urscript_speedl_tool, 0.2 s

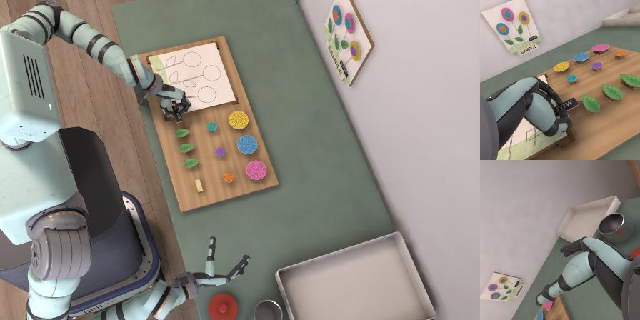R 91 1264 270, 41 -5 91, 85 38 -36, 81, tips 13 -10 103, 18 89 104, 3 90 105. L -56 1412 706, 14 91 -40, -95 1 -33, 6, tips 14 -25 90, 15 -51 92, 5 -36 58. Base. Camera 1465, 9 92 37, 100 -9 0

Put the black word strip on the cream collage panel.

speedl(in_tool([0.000, -0.002, 0.001, 0.00, 0.00, 0.00]), a=5) # right
rq_move(0) # right
set_thumb([0.000, 0.000, 0.000]) # right
set_index([0.000, 0.000, 0.000]) # right
set_middle([0.000, 0.000, 0.000]) # right
speedl(in_tool([-0.141, 0.000, -0.042, -0.02, 0.00, -0.05]), a=5) # left
rq_move(245) # left
set_thumb([0.000, 0.000, 0.000]) # left
set_index([0.000, 0.000, 0.000]) # left
set_middle([0.000, 0.000, 0.000]) # left
set_base([0.000, 0.000, 0.00])
